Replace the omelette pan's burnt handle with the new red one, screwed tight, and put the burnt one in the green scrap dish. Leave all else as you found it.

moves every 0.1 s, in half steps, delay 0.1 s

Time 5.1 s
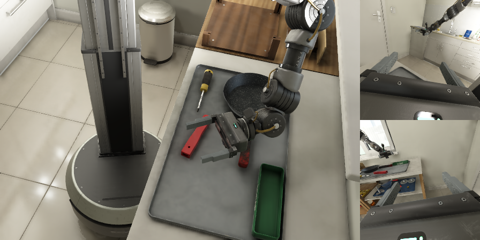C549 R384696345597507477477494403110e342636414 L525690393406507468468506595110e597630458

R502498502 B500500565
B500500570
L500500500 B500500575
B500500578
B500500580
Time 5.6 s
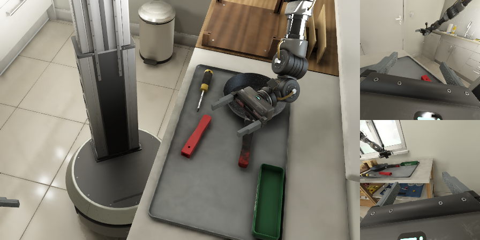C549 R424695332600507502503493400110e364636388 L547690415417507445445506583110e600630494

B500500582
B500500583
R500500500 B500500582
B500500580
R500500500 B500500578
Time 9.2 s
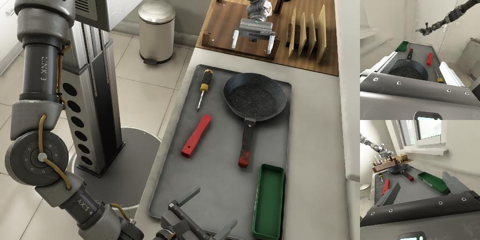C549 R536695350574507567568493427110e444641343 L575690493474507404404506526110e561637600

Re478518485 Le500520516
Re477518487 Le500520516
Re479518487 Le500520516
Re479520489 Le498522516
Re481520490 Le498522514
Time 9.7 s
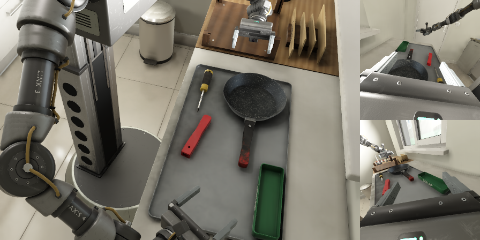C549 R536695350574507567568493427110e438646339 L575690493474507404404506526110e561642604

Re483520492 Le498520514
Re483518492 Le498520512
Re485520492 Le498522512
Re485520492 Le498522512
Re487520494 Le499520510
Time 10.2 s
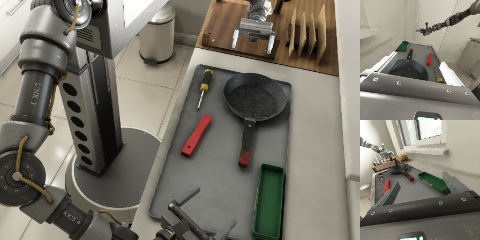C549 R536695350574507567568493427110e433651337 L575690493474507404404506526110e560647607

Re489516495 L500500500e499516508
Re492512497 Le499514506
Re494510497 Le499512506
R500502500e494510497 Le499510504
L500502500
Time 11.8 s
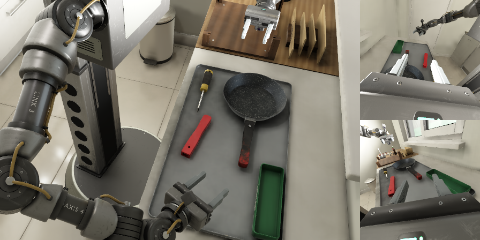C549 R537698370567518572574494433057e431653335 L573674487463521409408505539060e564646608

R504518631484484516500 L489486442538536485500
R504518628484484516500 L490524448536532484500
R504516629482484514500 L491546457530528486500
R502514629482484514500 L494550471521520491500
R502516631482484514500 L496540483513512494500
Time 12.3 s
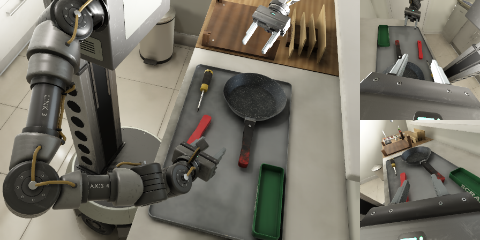C549 R538702403553536577583496444057e440656335 L571676474446549432422501563060e583641585

R504516629482484514500 L499522494
R504516628482486512500
R504514629482486512500
R502514627480484512500
R502514625480484512500e636516556
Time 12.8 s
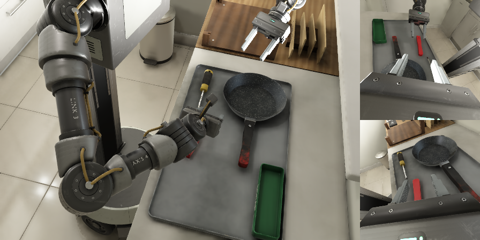C549 R539706435538553576590498456057e463665341 L570679473445553436424500565060e586641578

R504516628481484510500e642510570
R504516626481486510500
R503514623479486507500
R502512613481488508500
R502510595485488506500
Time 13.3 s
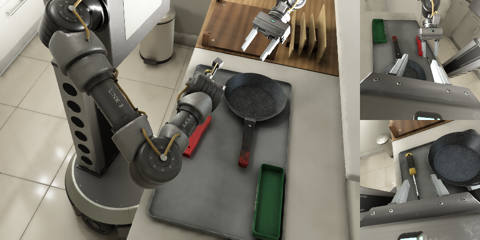C549 R541710467523569569595499469057e498668359 L570679473445553436424500565060e586641578

R502508567489492505500
R501504542492494503500
R499502520
R499500508
R500500502
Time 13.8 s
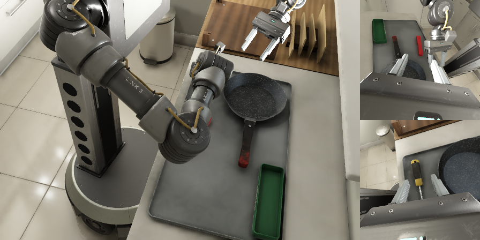C549 R541712480517574565597500474057e514665376 L570679473445553436424500565060e586641578

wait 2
R497508508
R492520513
R489538521
R491550523
R493558523
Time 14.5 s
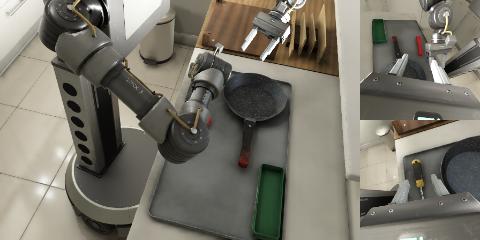C549 R540715483517574565597500474057e514669378 L570679473445553436424500565060e586641578

R496554518
R499544510
R501534506
R501520504
R500512502
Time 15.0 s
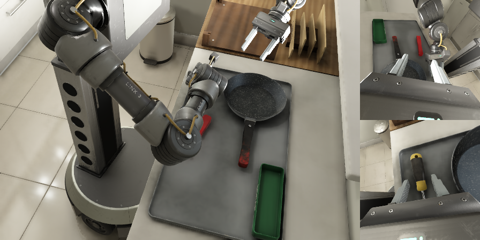C549 R539728487517574565597500474057e510678382 L570679473445553436424500565060e586641578

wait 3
R500500500500500500460
R500500500500500500460
R500500500500500500460
hold
hold
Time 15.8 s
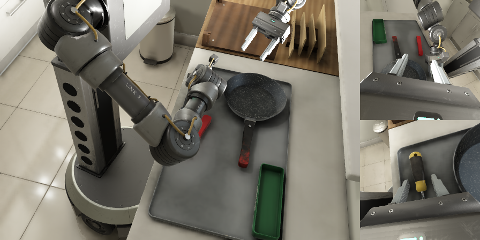C549 R539729487517574565597500474057e509679382 L570679473445553436424500565060e586641578

hold
R500500500500500500460
R500500500500500500468
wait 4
R500490500
R500478498
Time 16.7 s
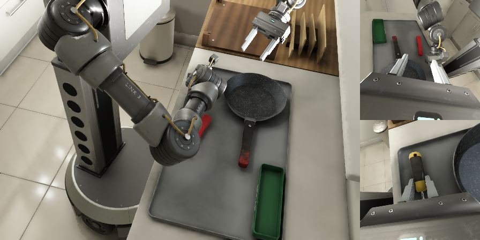C549 R539729487517574565597500474028e509679382 L570679473445553436424500565060e586641578

R503462488504502499500
R507450477508508497500
R513438457515514494500
R518432440521520493500
R524432420528526489500
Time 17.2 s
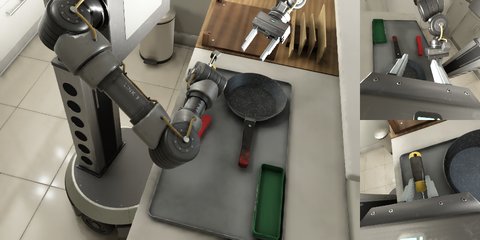C549 R541720483522570568595500469028e508675376 L570679473445553435424500565060e586641578

R528434409532530486500 L498500498
R530436403532530484500 L492502487
R530438403531530482500 L485504474
R527442411528530483500 L474510454
R524450422524526485500 L465516441
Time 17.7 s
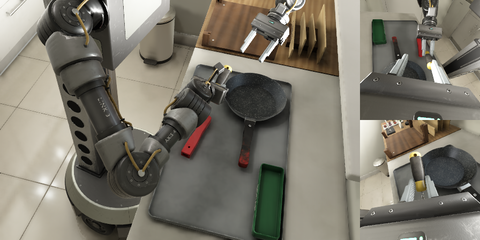C549 R548703460547548574585500447028e483677355 L569680471445553436424500565060e586642576

R517464444518518488500 L458524434
R513476463511512491500 L455532438e511524445
R506488483 L455538444500500498500
R503496494502502498500 L458538450
L466532463
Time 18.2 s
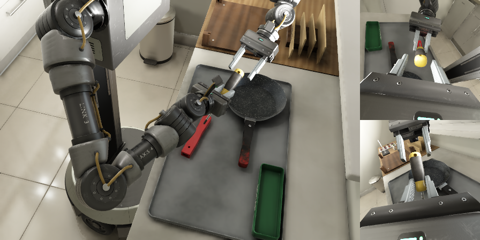C549 R551694447561533572576500435028e468678349 L559687456445553436424500565060e589648563

L479522475
L489510489
L495504495
hold
hold
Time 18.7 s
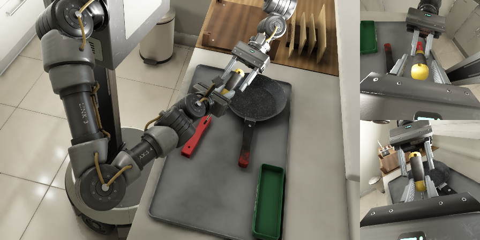C549 R552694447561533572576500435028e468678349 L553692450445553436424500565060e589653557

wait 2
L502498502500500502460
L500498502500500502460
L500500500500500500460
L500500500500500500460
L500500500500500500490
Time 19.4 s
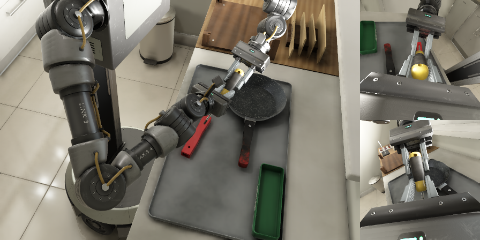C549 R551694447561533572576500435028e468678349 L554691450445553436424500565034e589653558

L500500500500500500490
L500500500500500500490
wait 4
R500500500500500500527
hold
hold
hold
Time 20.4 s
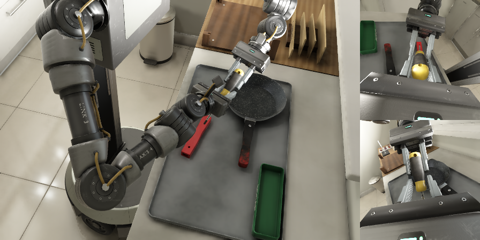C549 R552695447561533572576500435045e468678349 L554691450445553436424500565033e589653557

hold
hold
R495496495 L504496501501502494500
R488494486 L512494502504506486500
R485494472498498500500 L524488499509514473500
R487500458494494503500e488460470 L539480495515522458500
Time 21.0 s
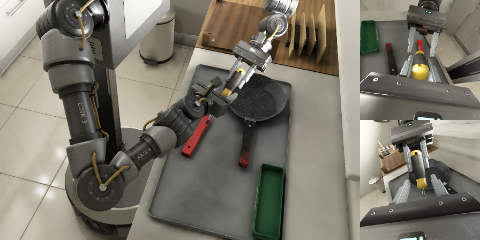C549 R550694446561533572576500435055e467677348 L555691450446557438426503567033e590651556

R503512446489484507500 L550472488519532444500
R522532438482476512500 L557468483526542435500
R546550435474468515500 L556466473531548431500
R565564436469462518500 L547464462537552432500e472334335
R570566438467460518500 L536466454538552438500e441324329
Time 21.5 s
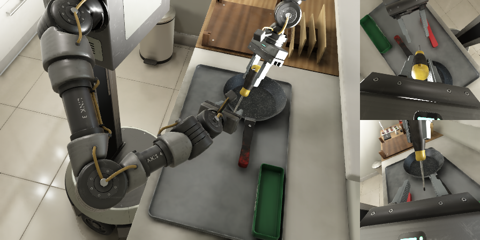C549 R555701431544548576587499451055e471666343 L568684445469589468459518589033e594624533

R565560446470464514500 L528466453537550448500e414334338
R550546458475472509500 L519472460529538461500e410378370
R536532472481482506500 L512480471521526474500e427424410
R522518485488490502500 L504488484512514485500
R511510493494496501500 L503494494505508493500
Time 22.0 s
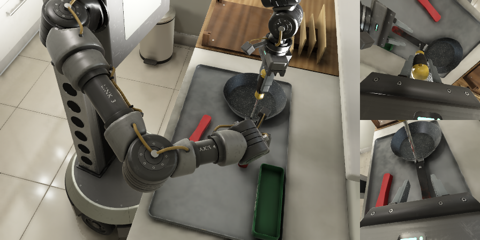C549 R568713420519567572597500474055e496654351 L573677435498600499496501600033e576590498

R504506497 L502498498
hold
hold
hold
hold
R500508500 L500504500502500500500
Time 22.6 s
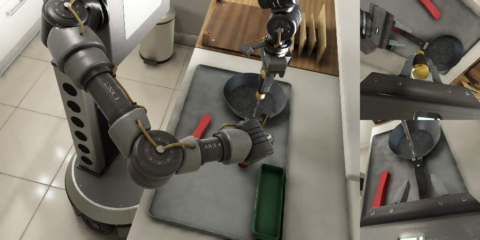C549 R569714419518568571597500475055e498653352 L573677435500600500498500600033e573588495

R498518502 L498510500
R498534502 L498518500
R498542502 L498522500502500500500
R498542502 L498520500
R500534500 L498512500
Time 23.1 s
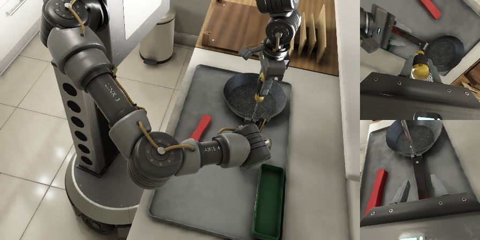C549 R569720420518568571597500475055e498656353 L573680435500600501498499600033e573590493

R500522500 L498506500
R500510500
hold
hold
R500500500498500500460
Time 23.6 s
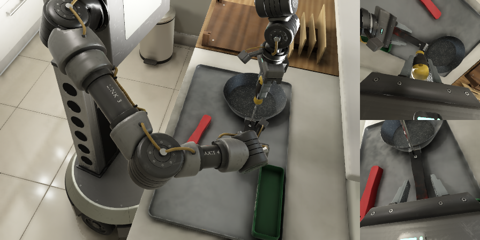C549 R569725420518568571597500475055e498658355 L572682435500600501498499600033e573592492

R500500500498500500460
R500500500500500500460
hold
R500500500500500500460
hold
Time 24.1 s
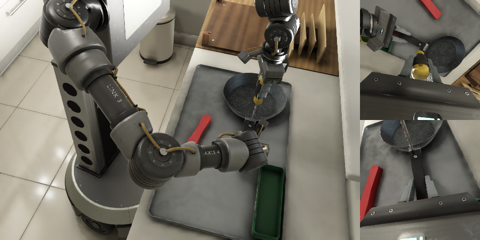C549 R569725420518568571597500475027e498658355 L572682435500600501498499600033e573592492

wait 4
L502508502
L502516502
L502522502500502502500
L500518500500494502500
L500512500500454500500
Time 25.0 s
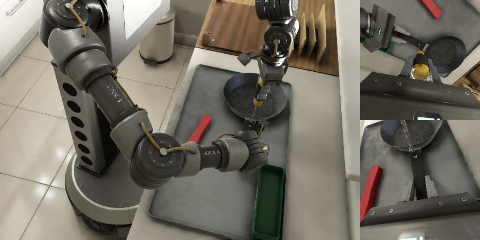C549 R569725420518568571597500475027e498658355 L573685435499600501499499600033e574593492

L498508500500410500500
L500508500500384500500e509516505
L500506500500380500500e507512505
L500506502500378500500e505504507
L500506502500378500500
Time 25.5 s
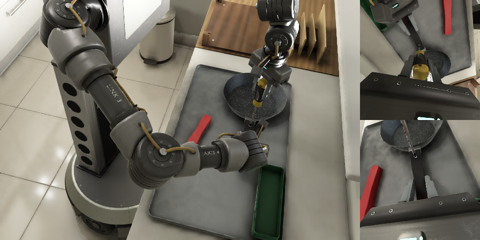C549 R569725420518568571597500475027e498658355 L573685435498600501433498574033e575596493

L500506500500378500500e503504504
L498504500500378500500
L498504500500378500500e502500502
L498504500500378500500e503502504
L500504500500378500500e500498500
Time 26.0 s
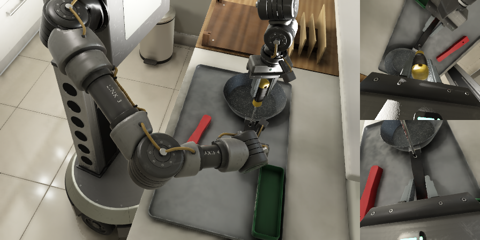C549 R569725420518568571597500475027e498658355 L573686435499600499402499478033e577598494

L498504500500378500500e500500500
L500504500500378500500e498496500
L500504500500380500500e500504498
L500504500500380500500e499502496
R500500500 L500504500500378500500e497498496
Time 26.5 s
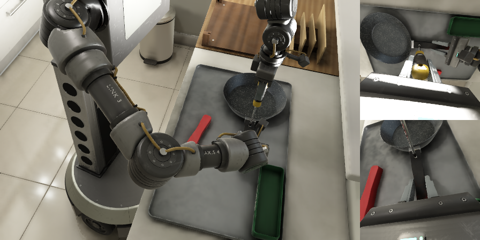C549 R569725420518568571597500475027e498658355 L573686435500600499471499404033e576597494

L500504500500378500500e497500496
L500504500500378500500e497500496
L500504500500380500500e499504496
L500504500500380500500e497500494
L500504500500378500500e497500494
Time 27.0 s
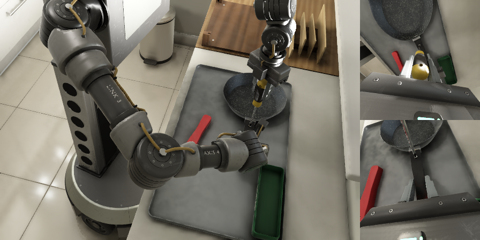C549 R569725420518568571597500475027e498658354 L573686435502600500569499427033e576596493

L500504500500378500500e497496496
L500504500500378500500e497498496
L500504500500386500500e497500496
L500504500500424500500
hold
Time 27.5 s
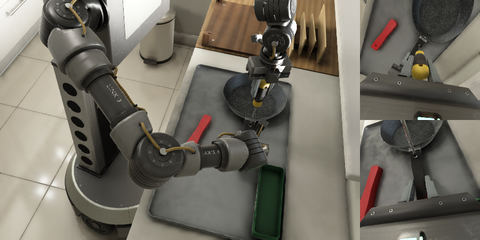C549 R569725420518568571597500475027e498658355 L573686435501600501597498522033e575596492

L500504500500492500500
hold
hold
hold
L500496500
L500490500500510500500
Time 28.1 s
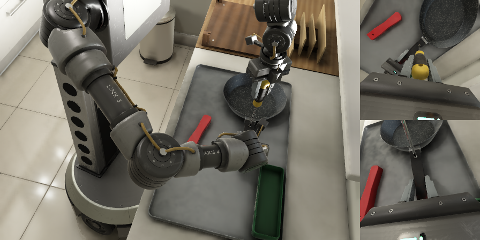C549 R569725420518568571597500475027e498658354 L573686435501600502593498536033e575596492

L500490500500550500500
L498494500500594500500e490472503
L498496500500620500500
L498498500500628502500e486466502
L500500500500626502500
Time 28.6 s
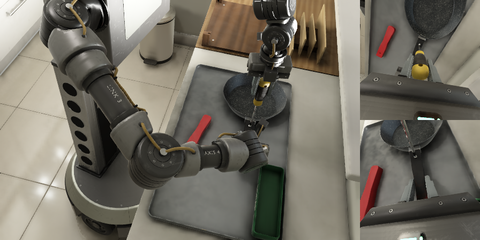C549 R569725420518568571597500475027e498658354 L573684435502600501598498482033e573591492

L500500500500626500500
L500498502500626500500e482470498
L500498502498626500500
L500498502498626500500
L500500502500626500500e490486499
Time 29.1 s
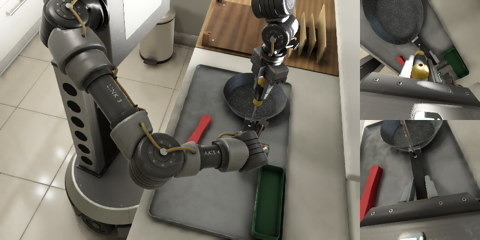C549 R569725420518568571597500475027e498658355 L573684435501600499528499404033e569584492

L500500500500628500500e494494497
L500498500500626500500e498498500
L500498500500628500500e502502502
L500498502500626500500e504504501
L500500502500626500500e500502498
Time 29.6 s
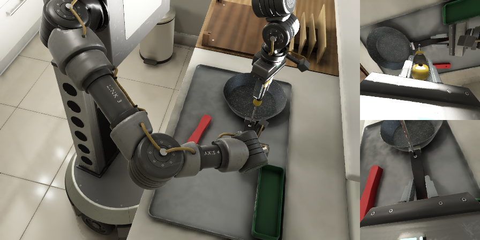C549 R569725420518568571597500475027e498658355 L573684435499600499426499433033e567582492

L500500500500628500500e498500498
L500500500500628502500e500504498
L500498500500626502500e500502498
L500498502500626500500e497500496
L500500500500628500500e497500496
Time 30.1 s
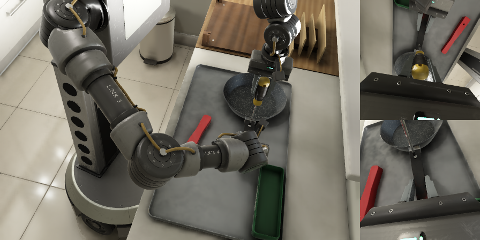C549 R569725420518568571597500475027e498658355 L573684435498600500407498536033e568583491

L500500500500628500500e501504496
L500500500500620500500
L502506500500576500500
L500512500500524500500
L500510500500458500500
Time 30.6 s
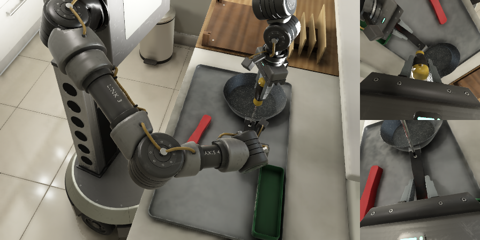C549 R569725420518568571597500475027e498658355 L573685435499600501478498598033e566583490

L500504500500406500500
L500504502500378500500
L498504502500372500500
L500504502500372500500
L498504502500370500500
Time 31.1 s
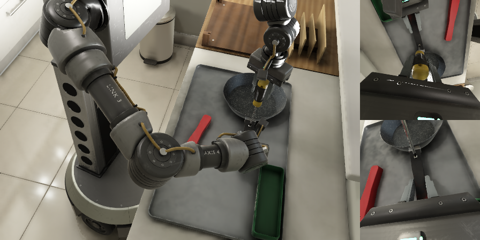C549 R569725420518568571597500475027e498658355 L573685435499600501419498559033e571588491

L500504502500370500500
L500504500500372502500e517526510
L500504500500370502500
L498504500500370500500
L498504500500370500500e510520503
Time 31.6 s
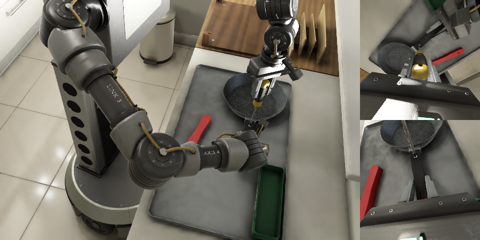C549 R569725420518568571597500475027e498658355 L573685435499600499411499453033e575595494

L500504500500372500500e505508505
L500504500500372500500e500500500
L500504500500372500500e500504498
L500504500500370500500e497498496
L500504500500372500500e497498496
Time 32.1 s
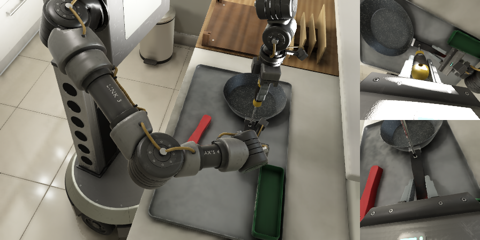C549 R569725420518568571597500475027e498658355 L573685435501600499503499400033e576597494

L500504500500372500500e497498496
L500504500500372500500e497498496
L500504500500372500500e497502494
L500504500500372500500e497500496
L500504500500370500500e499504496
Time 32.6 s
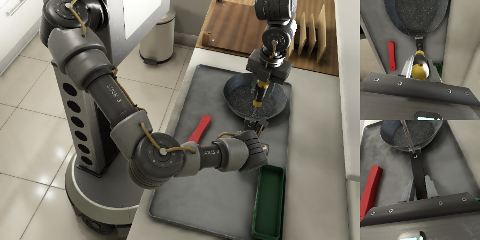C549 R569725420518568571597500475027e498658355 L573685435501600500590499457033e575596493

L500504500500380500500e497498496
L500504500500420500500
hold
L500504500500492500500
hold
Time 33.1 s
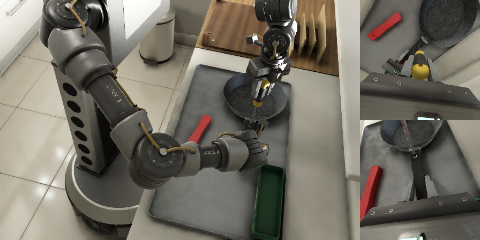C549 R569725420518568571597500475027e498658355 L573685435501600502594499535033e575596492

hold
L498496500
L498490500500508500500
L500490500498548500500
L500494500498594500500e490472503
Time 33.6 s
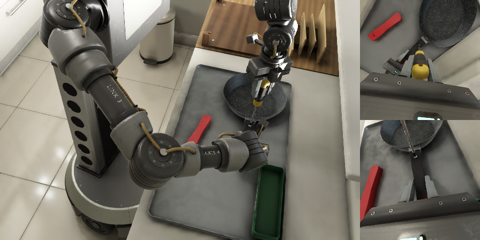C549 R569725420518568571597500475027e498658355 L573684435501600502595499530033e574595492

L500498502500620500500
L498498502500626500500
L498498500500626500500e484470498
L500498500500628500500
L500498500500628500500
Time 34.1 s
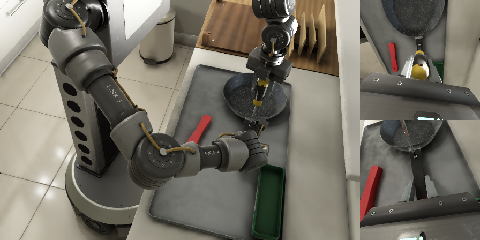C549 R569725420518568571597500475027e498658354 L573684435501600500575499433033e571588492

L500500500500628500500e482472498
L498500502500628500500
L500498502500626500500e490484499
L500498502500626500500e501498504
L500498500500628500500
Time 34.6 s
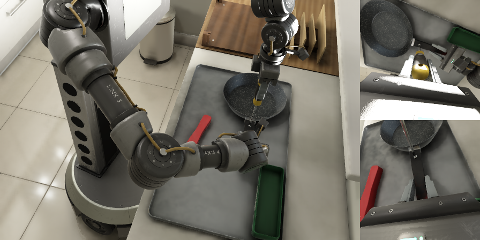C549 R569725420518568571597500475027e498658355 L572684435500600499474499404033e567582491

L500500500500628502500e500500500
L500500500500628500500e504504501
L500500502500626500500e504506501
L502500502500628500500e498500500
L500498500500628502500e498502498
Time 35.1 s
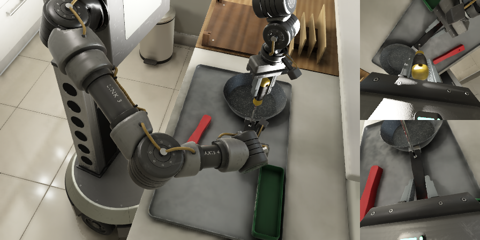C549 R569725420518568571597500475027e498658355 L573684435499600499402499481033e568583491

L500498500500628502500e499500496
L500500502500626500500e499502496
L500500500500626500500e499502496
L500500500500628500500e500504498
L500500500500620500500
